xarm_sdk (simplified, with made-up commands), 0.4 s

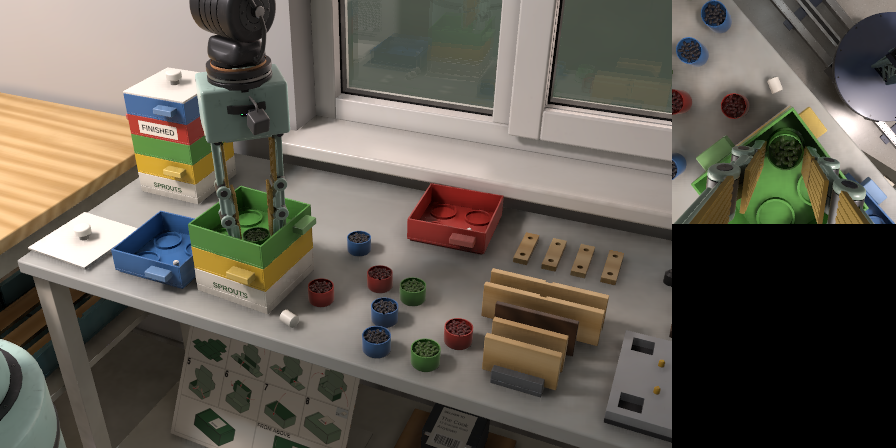R 503 -144 132, 0 0 -100, -66 75 0, 46. Base. Camera -321 -714 739, 76 39 -52, 44 -90 -3
arm.set_servo_cartesian([503.0, -143.9, 131.6, 179.9, -0.2, -138.6])
arm.set_gripper_position(222)
base.move(0.0, 0.0, 0.0)

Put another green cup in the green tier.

arm.set_servo_cartesian([503.9, -147.3, 162.7, 179.9, -0.2, -139.1])
